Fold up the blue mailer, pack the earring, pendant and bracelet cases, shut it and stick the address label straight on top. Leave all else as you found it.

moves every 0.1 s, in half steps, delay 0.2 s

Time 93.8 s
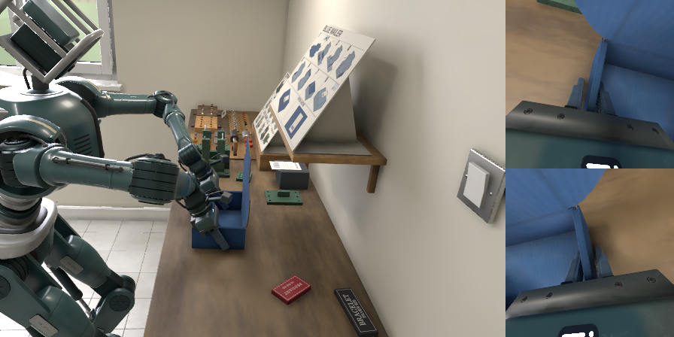C524 R493668503553585504506501400021e459587433 L488668556556583504507500400022e424600619

R490458499 L490456499
R488442500 L486442496
R484440498 L484440498
R474426496 L474428496
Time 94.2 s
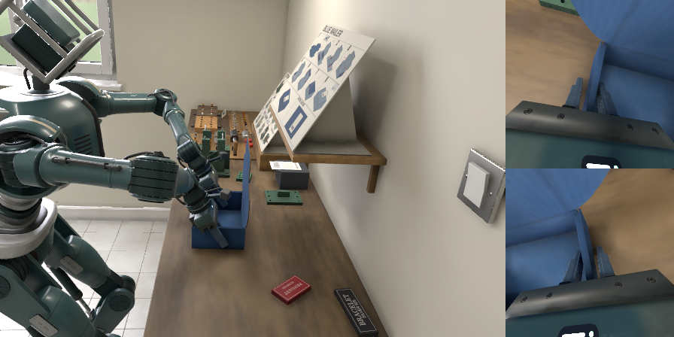C524 R492664503553585504507501400025e458585432 L487663556556583504507500400026e423598620

R464418497 L464420497
R474444498e491464495 L472446498e489466508
Re496482499
R500502500
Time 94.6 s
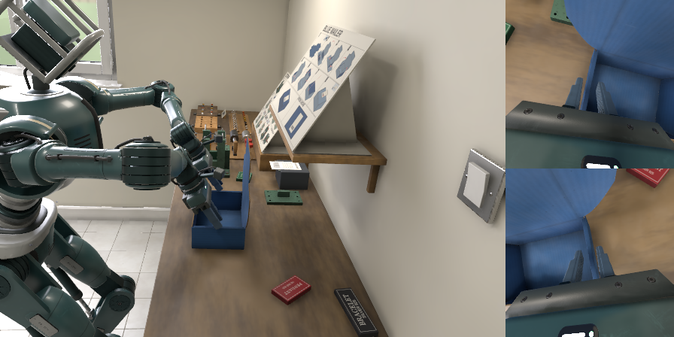C524 R486648502553585504506501400025e456576429 L481648556557582504507500400026e421591623

hold
hold
hold
R500500502 L500500500
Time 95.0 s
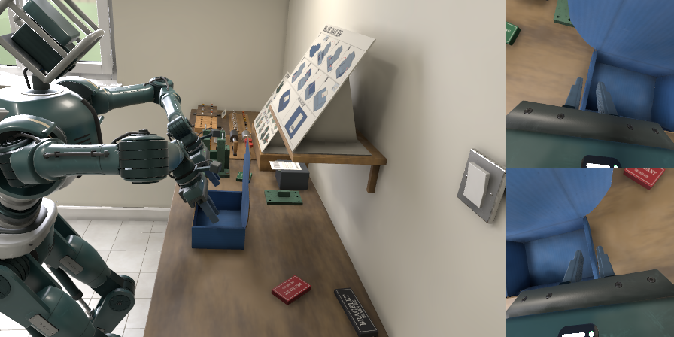C524 R485646502553585504506501400025e455574428 L480646556556583504507500400026e421589623

R498500502 L498500500
hold
hold
R500500500
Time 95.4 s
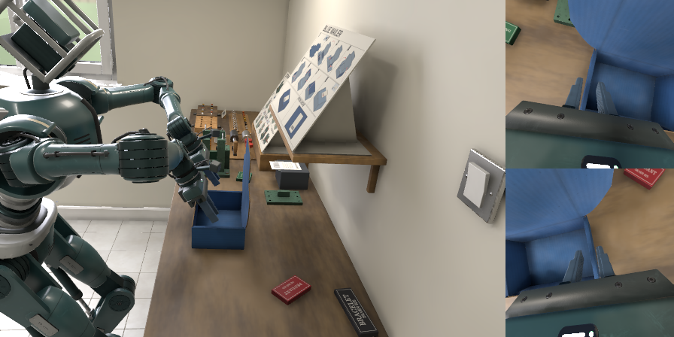C524 R485646502553585504506501400025e455574429 L480646556556582504507500400026e421589623

hold
B502500500
B511500500
B521500500
B523500500
B513500500
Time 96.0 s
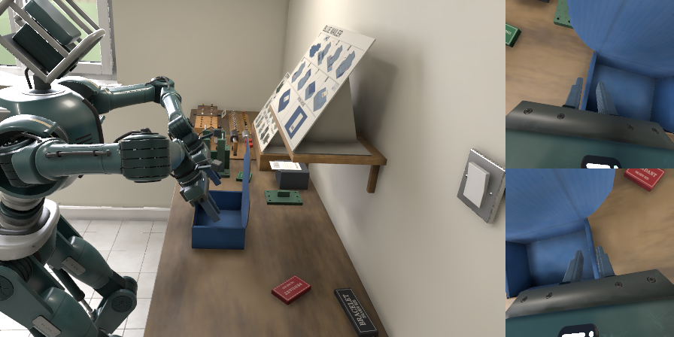C524 R487645502553585504506501400025e457574429 L482646556557582504507500400026e422589624

hold
hold
hold
hold
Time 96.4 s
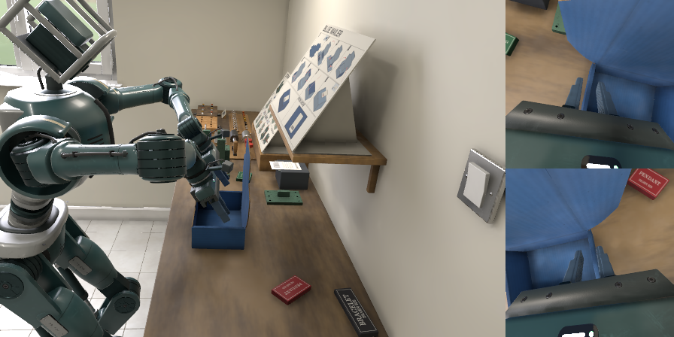C524 R492645503553585504506501400025e463574430 L487646557556582504507500400026e429589625

hold
hold
R497500465500500500540 L488494543498500502474
R493500426500504502540 L477488584495500505500
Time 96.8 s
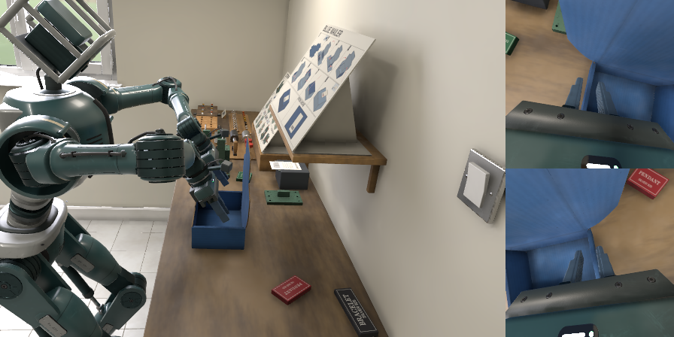C524 R492646503553585504506501400025e463574430 L487646557556582504507500400026e428589625

R489500395499516506540 L470482603486502514500
R490500379500528512540 L471484601476504525500
R491502371500536514540 L471484601470504528500
R491502369500538514540e430510415 L474484593472504528500
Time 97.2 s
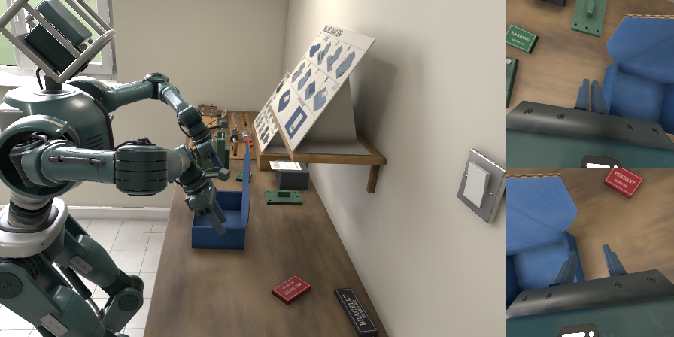C524 R491646486550586500499501400052e457574418 L483643574550587498507494400001e415588635

R501506375502536514540e428512425 L483488556481504517500
R521512386504536515535
R565524429504538515500 L500500500
R602536479504536515500
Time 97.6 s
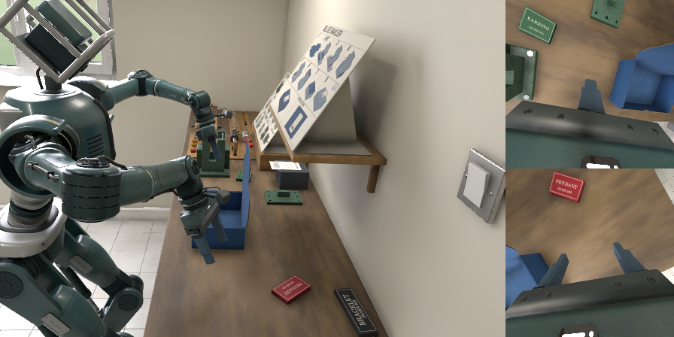C524 R490646459539591490472501404088e442577399 L479641590536592482506479403000e397588643

R623540514504536515500
R626540525504536513500 L500502500
R615536527507534509500
R607534526507530507500e562526596
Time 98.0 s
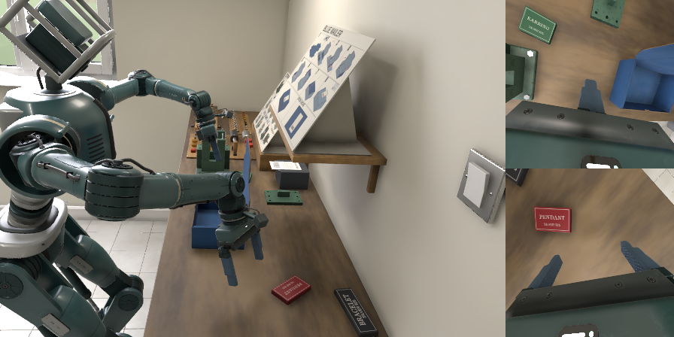C524 R511654454525596484447500415110e449579405 L479641590535592482506479402000e397588643

R598530523505526507500
R584526521503518505500
R556520517504510501500
R525508510502504498500
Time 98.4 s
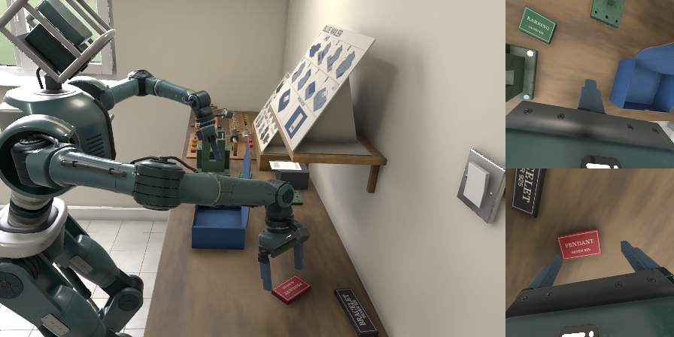C524 R533660459515598484430499428110e463585425 L479641590535592483506479402000e397588643

hold
hold
R502500502
hold
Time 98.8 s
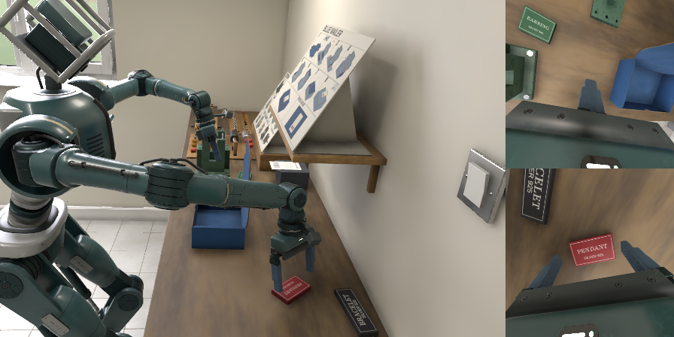C524 R538662460514598485428500431110e466589433 L479641590535592483506479402000e397588643

hold
R494526499
R490548499500500500494
R492540497
R496518499500500500494
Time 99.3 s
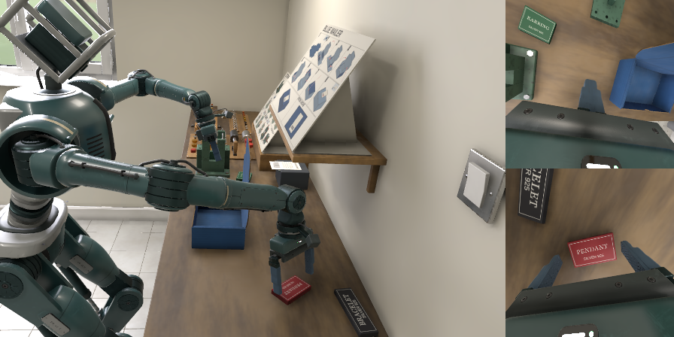C524 R537665460515598485428500430109e466590433 L479641590535592482506479402000e397588643

R500504500500500500495
R500502500
hold
R500500502500500500494
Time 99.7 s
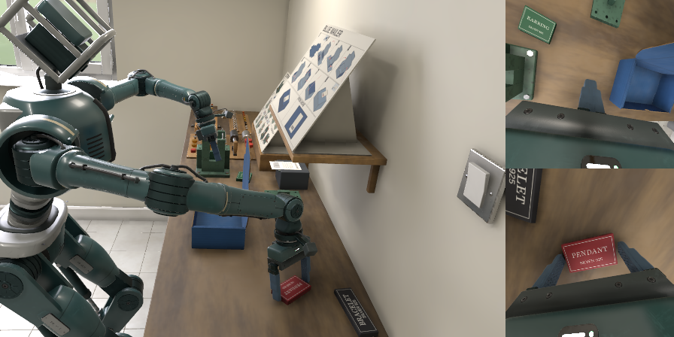C524 R537669460515598485428500431099e466593433 L479641590535592482506479402000e397588643

hold
R500500500500500500494
hold
R500500500500500500494
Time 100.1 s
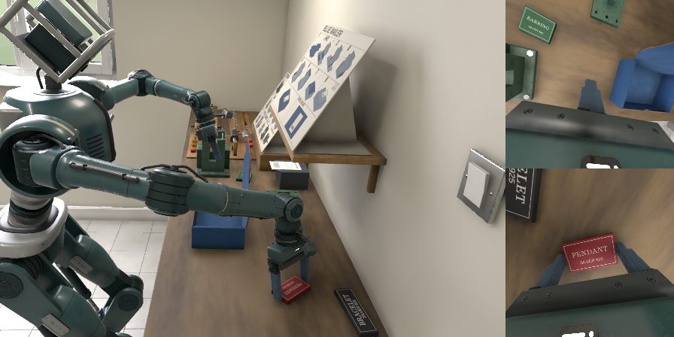C524 R537669460515598485428500431090e466593433 L479641590535592482506479402000e397588643

R500500500
R500500500500500500494
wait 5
R500498498
hold
hold
hold
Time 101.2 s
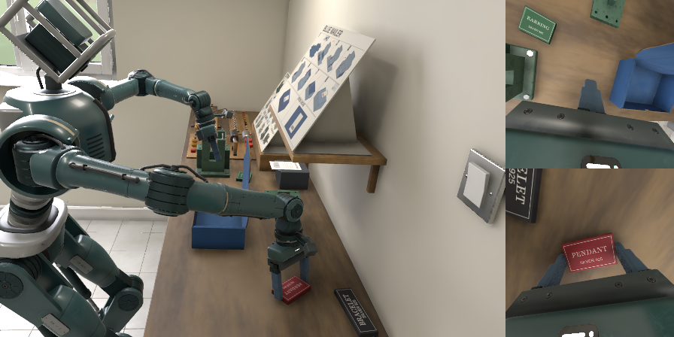C524 R537669460515598485428500431088e466593433 L479641590535592482506479402000e397588643

R490470499
R474442496500498500500
R441440487500484500500
R412456483500468500500
R392462478502460502500
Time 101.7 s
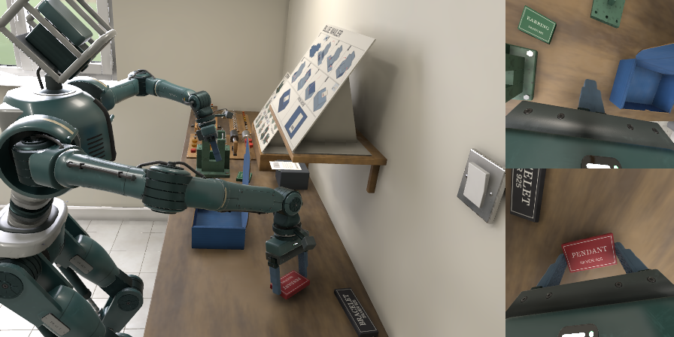C524 R534663459515598485428500430088e465588429 L479641590535592482506479402000e397588643

R382462476502456502500e430470402
R378460476500452502500e421476407
R380460480500452502500
R396464509500454502500
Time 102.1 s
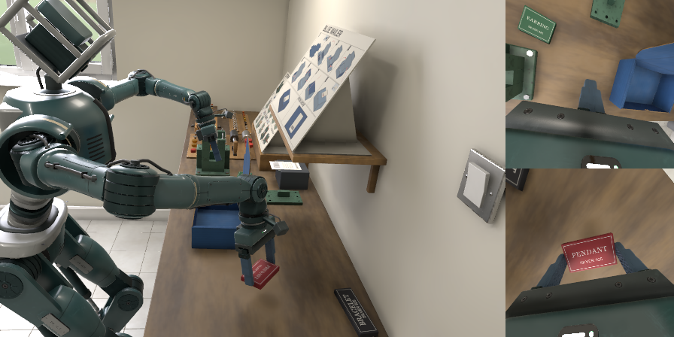C524 R513654455519598490450501413088e452581408 L479641590535592482506479402000e397588643

R416468550500454502500
R452478590500452502500
R487488615500452502500e558476559
R506494624500468500500e574474586
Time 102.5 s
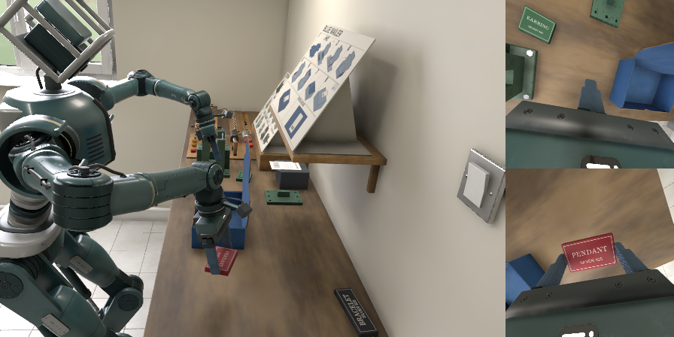C524 R491646457521598496482500402088e440579396 L478641590535592483506479402000e397588643

R509494627500486500500e573478596
R509494627e567482607
R511494627
R511494627
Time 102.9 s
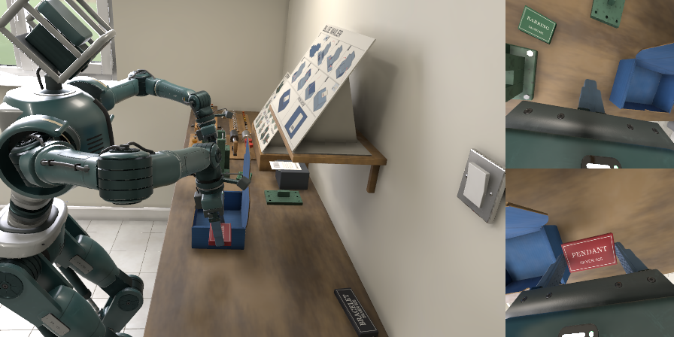C524 R490644483521598501506499400088e454574413 L479641590535592483506479402000e397588643

R510496625
R507506600
R506522568
R503522531
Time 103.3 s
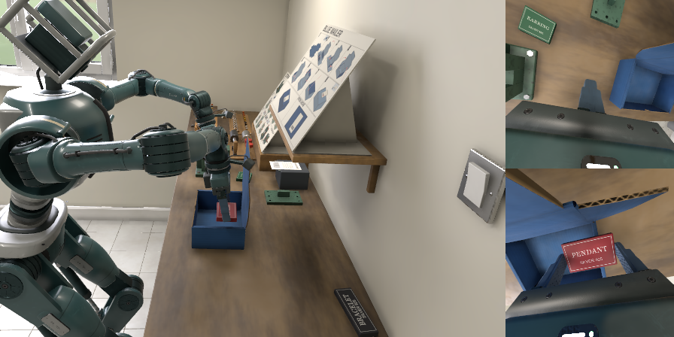C524 R492643510520598501506499400088e465573438 L479641590535592483506479402000e397588643

R501512508
hold
hold
hold
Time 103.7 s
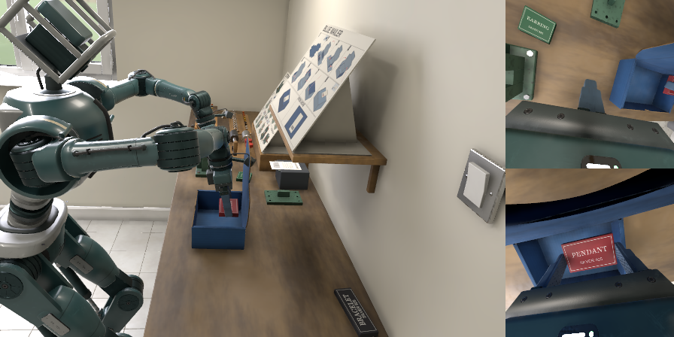C524 R493647520521598501506500400088e467575447 L479641590535592483506479402000e397588643

R504526501
R508554503
R508568503e506528513
R504566501
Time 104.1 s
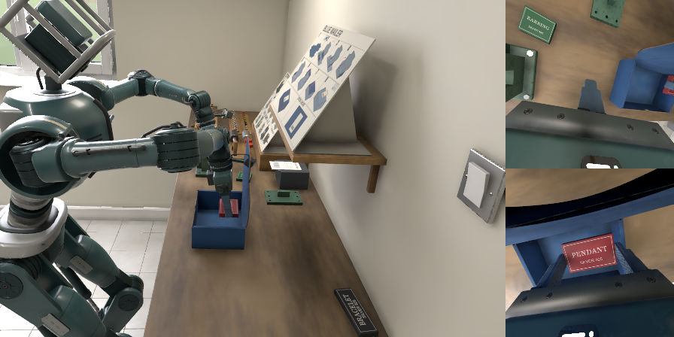C524 R493649520521598501506500400088e467576447 L478641590535592483506479402000e397588643

R500564500
R498562500
R500546500
R500526500500500500510
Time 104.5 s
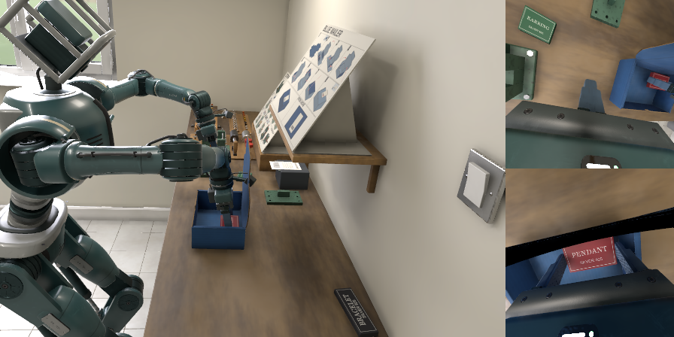C524 R494663520521598501506500400088e469583450 L479641590535592483506479402000e397588643

R500510500500500500506
hold
hold
hold
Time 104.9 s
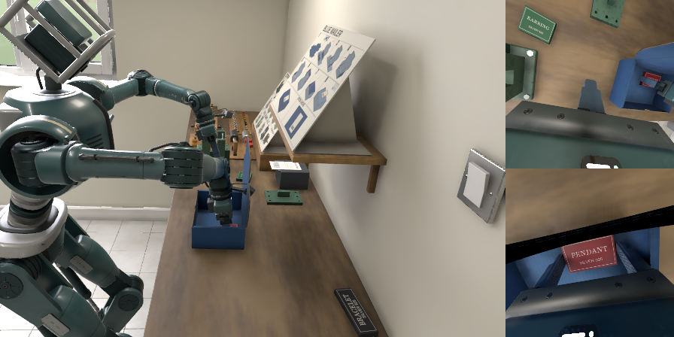C524 R494670520521598501506500400096e469587451 L478641590535592483506479402000e397588643

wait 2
R500466500
R500426500502502500500
R499394494508508501500
R497388479512518502460
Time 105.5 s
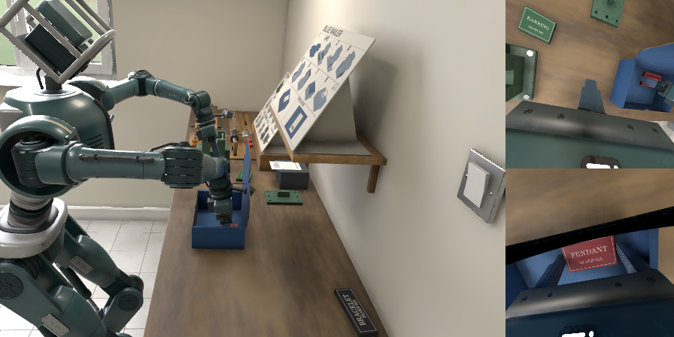C524 R494667520521598501506500400094e469586450 L479641590535592482506479402000e397588643

R493412438518528503460
R487454399524536504460e459482368
R484486376526538502460e442502350
R481502372526538500460e424516349
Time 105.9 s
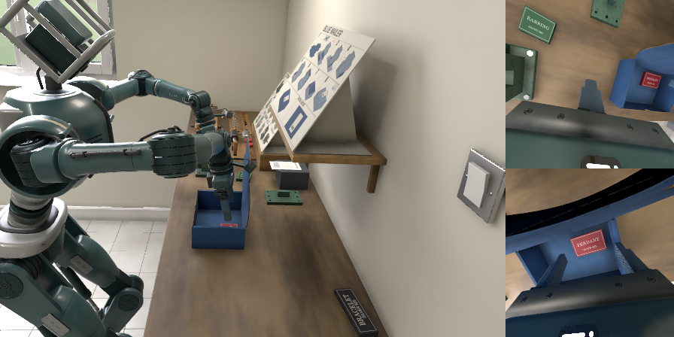C524 R493646514520598507494508401084e466576438 L479641590535592482506479402000e397588643

R481508372527538498460
R487510373527540496460
R516512381525540496460
R548516394525540494461
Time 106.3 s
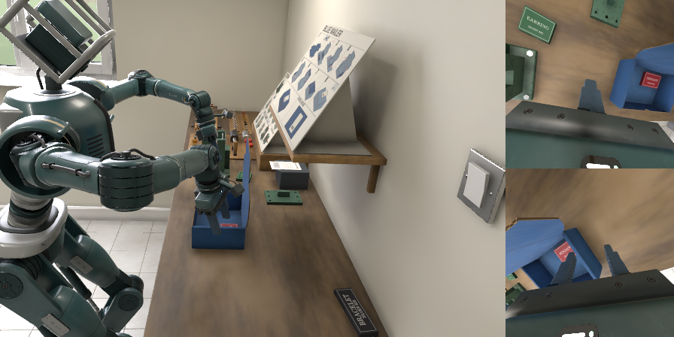C524 R490645487525595521467528410048e450578406 L479641590535592482506479402000e397588643

R587518422524538489500
R613520448522538487500
R625520462520538485500e528506518
R627520464520540485500
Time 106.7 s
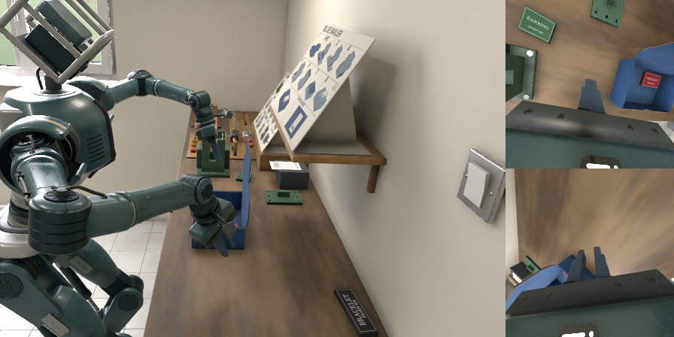C524 R499648464537588530446546430012e432586390 L478641590535592482506479402000e397588643

R627518464519540483500
R627520462517540480500
R629520465515538478500
R631520465516540476500
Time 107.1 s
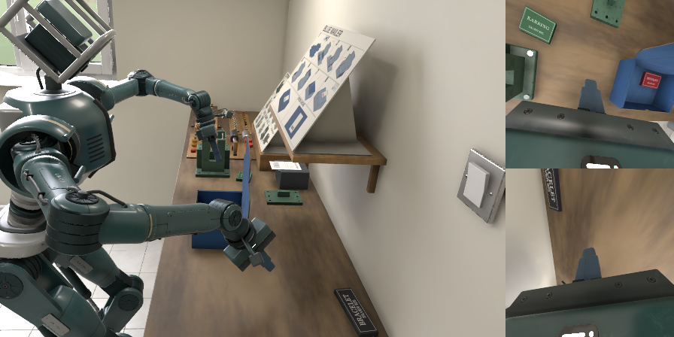C524 R526652456555578529435562456000e439589394 L479641590535592483506479402000e397588643

R630520467514540476500
R624520468512536475500e557542567
R603516473506524485500
R578512481
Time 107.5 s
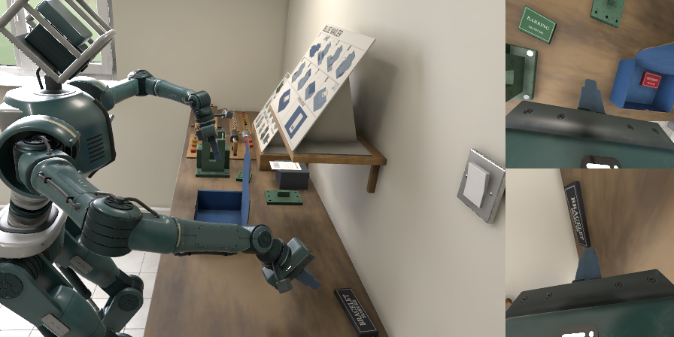C524 R553656448574565519437576482000e449596404 L479641590535592483506479402000e397588643

R544504492501502496500
R518500499
hold
hold
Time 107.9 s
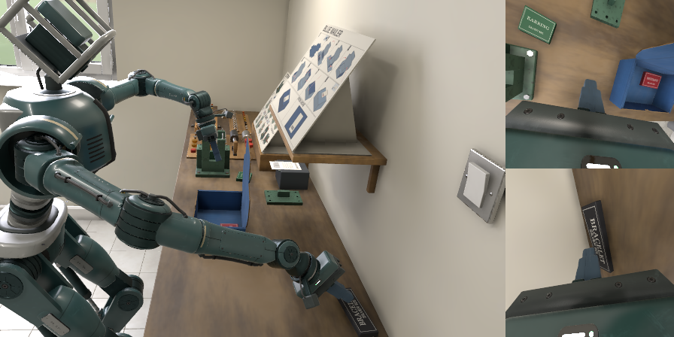C524 R569659443580559513442581491000e458600416 L479641590535592483506479402000e397588643

hold
hold
hold
R500500502
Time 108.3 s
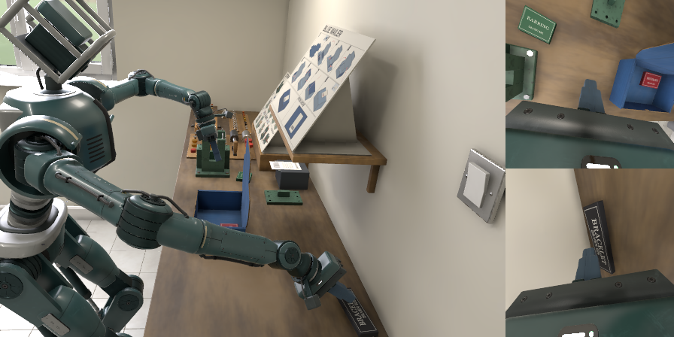C524 R569659443580559513442581491000e458600416 L479641590535592483506479402000e397588643

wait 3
R512512504
R523524506
R528528504
R526524502
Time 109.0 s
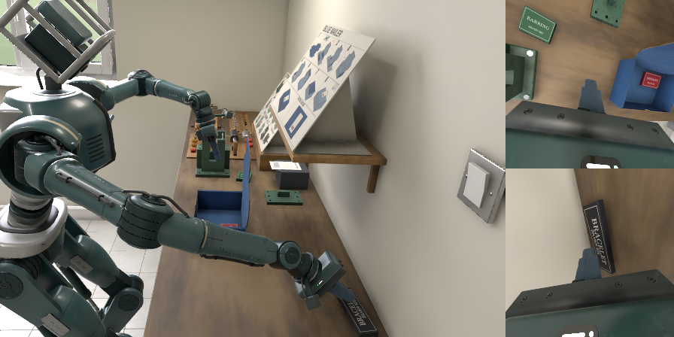C524 R570660444580558513442581491000e459600418 L478641590535592483506479402000e397588643

R516522500
R506518499
R502512498
R500512500
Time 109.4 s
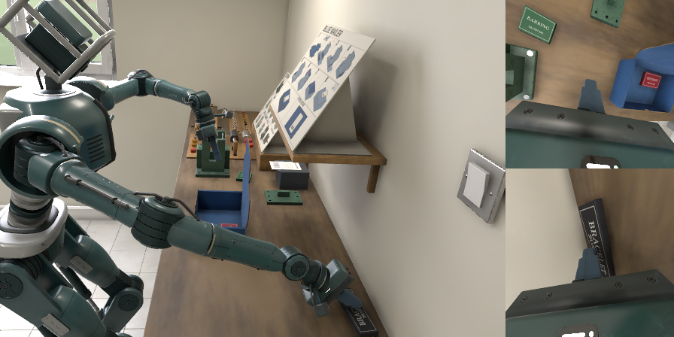C524 R575665445580559513442581491000e462606426 L479641590535592483506479402000e397588643

hold
hold
R494512499
R488512500499500504500
